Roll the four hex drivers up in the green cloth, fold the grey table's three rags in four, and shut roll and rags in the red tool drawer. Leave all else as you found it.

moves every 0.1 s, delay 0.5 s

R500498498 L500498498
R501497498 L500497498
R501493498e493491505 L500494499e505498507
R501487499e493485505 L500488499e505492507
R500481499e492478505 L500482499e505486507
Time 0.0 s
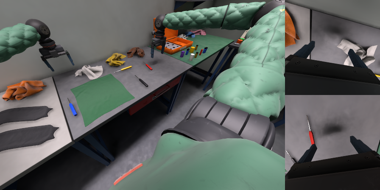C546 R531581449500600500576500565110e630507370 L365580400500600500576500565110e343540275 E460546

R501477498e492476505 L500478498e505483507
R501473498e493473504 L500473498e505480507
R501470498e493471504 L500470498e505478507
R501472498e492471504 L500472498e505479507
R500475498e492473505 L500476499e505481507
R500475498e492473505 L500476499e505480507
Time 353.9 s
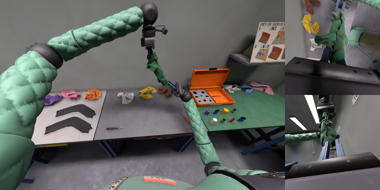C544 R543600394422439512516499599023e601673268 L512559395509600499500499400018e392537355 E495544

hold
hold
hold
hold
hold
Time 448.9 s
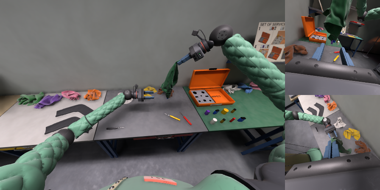C544 R554562391431571517524500597002e673580304 L524634396600500499499500400050e379641307 E495544

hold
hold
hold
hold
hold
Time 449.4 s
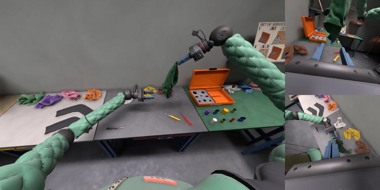C544 R554562391431571517524500597002e673580304 L524634396600500499499500400050e379641307 E495544

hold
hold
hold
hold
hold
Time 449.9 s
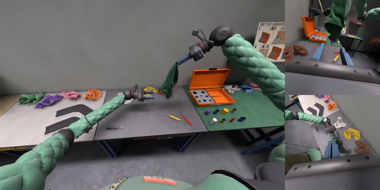C544 R554562391431571517524500597002e673580304 L524634396600500499499500400050e379641307 E495544

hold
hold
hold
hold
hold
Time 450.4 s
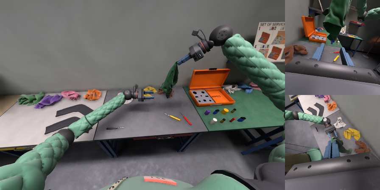C544 R554562391431571517524500597002e673580304 L524634396600500499499500400050e379641307 E495544

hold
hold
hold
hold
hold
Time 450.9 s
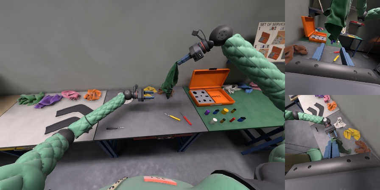C544 R554562391431571517524500597002e673580304 L524634396600500499499500400050e379641307 E495544

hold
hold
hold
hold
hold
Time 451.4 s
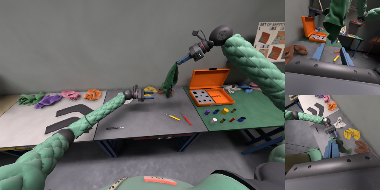C544 R554562391431571517524500597002e673580304 L524634396600500499499500400050e379641307 E495544

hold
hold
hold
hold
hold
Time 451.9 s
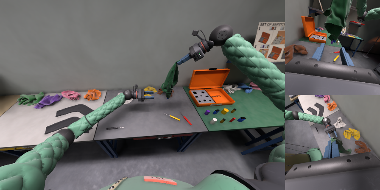C544 R554562391431571517524500597002e673580304 L524634396600500499499500400050e379641307 E495544

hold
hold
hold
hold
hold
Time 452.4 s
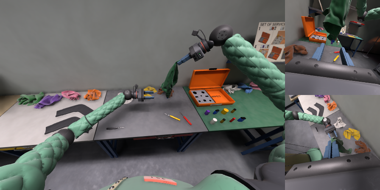C544 R554562391431571517524500597002e673580304 L524634396600500499499500400050e379641307 E495544

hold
L501501498
L504504497500500500495
L510509496
L516513495500500500491e516507504
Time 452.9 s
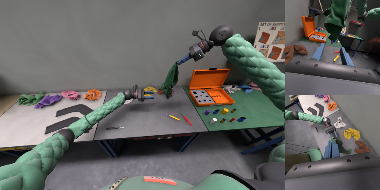C544 R554562391431571517524500597002e673580304 L524634396600500499499500400050e379641307 E495544

L521516494e520508504
L523515494500500500496e522509504
L524513494e524509504
L525512494500500500495e524509505
L525509495e524506506
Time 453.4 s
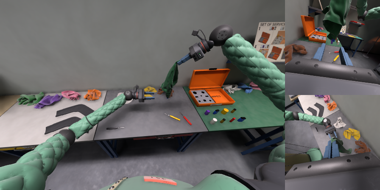C544 R554562391431571517524500597002e674580304 L527637395600500499499500400041e382643307 E495544

L526505495501500500496e524505507
L526502497e524503508
L527500496500500500495e524503509
L524497497e521501510
L521495497e520500509
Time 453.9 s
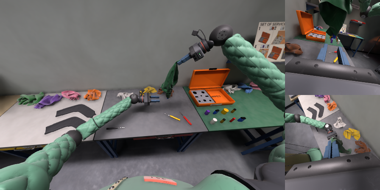C544 R554562391431571517524500597002e673580305 L539645393600500499499499400032e392647308 E495544

L514495499e515499507
L509496498e512499505
Le508500504
L500498499
hold
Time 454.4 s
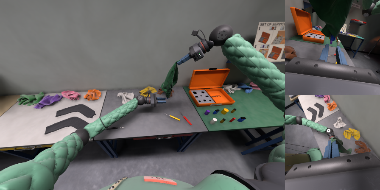C544 R554562391431571517524500597002e673580305 L552646391600500499499500400023e400648311 E495544

hold
hold
hold
hold
L499497499
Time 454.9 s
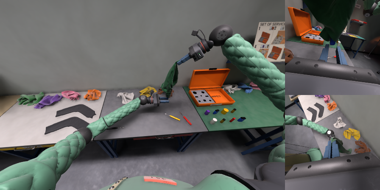C544 R554562391431571517524500597002e673580305 L556645391600500499499500400023e402648312 E495544

L499496499500499500497
L499495499
L499493499500500500500
L499491499
L499490499
L499490499
L499490499
L499491499
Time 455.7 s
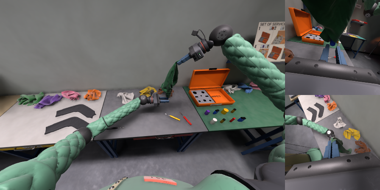C544 R554562391431571517524500597002e673580305 L556645391600500500500500400020e402647313 E495544

L499492499
L499494499
L499496498
L499497498500500500497
L499497499500500500496
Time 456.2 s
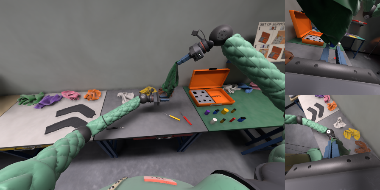C544 R554562391431571517524500597002e673580305 L556640391600500499499500400020e401646314 E495544

hold
L499498499
hold
hold
hold
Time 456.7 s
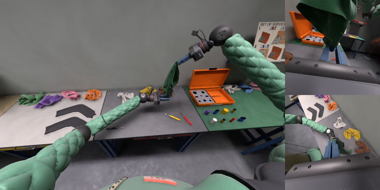C544 R554562391431571517524500597002e673580305 L556639391600500499499499400017e400645315 E495544

L499498499500500500503
hold
hold
L499499498
L499499498501500500497
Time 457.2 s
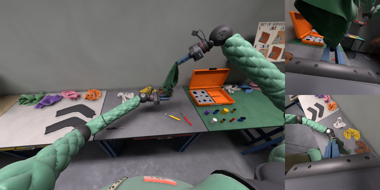C544 R554562391431571517524500597002e673580305 L556639391600500499499499400017e400645315 E495544

hold
L499498499
hold
L499498499500500499497
hold
